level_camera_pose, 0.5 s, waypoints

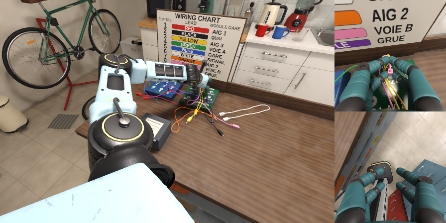R 430 336 -205, 0 100 0, 18 0 -98, 25, tips 19 -20 131, 19 20 131, -19 20 131, -19 -20 131. L 198 452 699, 48 59 65, 80 0 -60, 0, tips 18 2 131, 19 -8 131, -19 -10 131, -19 11 131. Base. Head 66 44. Camera 531, 0 69 73, 100 0 0
R607584199500600500518500402025t500500500i500500500m500500500r500500500 L550613425548559565580500440000t500500500i500500500m500500500r500500500 B500500500 E500500

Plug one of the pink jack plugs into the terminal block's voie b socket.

R608584199500600500518500402025i500501500 L550617425548560564580500440000t500476483i500535475m500534477r500466477 E499500
